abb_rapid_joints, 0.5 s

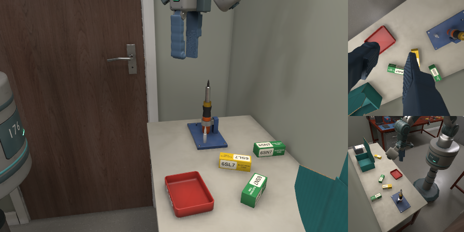R joints 3 36 90 -1 55 52, 628 -30 353, -2 -1 -100, 81 59 -2, 41. Torso joints 356. Camera 422 -656 478, 22 88 -42, 97 -25 -1
MoveAbsJ [2.7,35.8,89.6,-0.7,55.3,51.6], vmax, fine, tool0;
g_MoveTo 40.5;
Set_torso [355.6];

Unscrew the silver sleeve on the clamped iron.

MoveAbsJ [-5.8,51.2,67.8,0.0,60.7,105.7], vmax, fine, tool0;
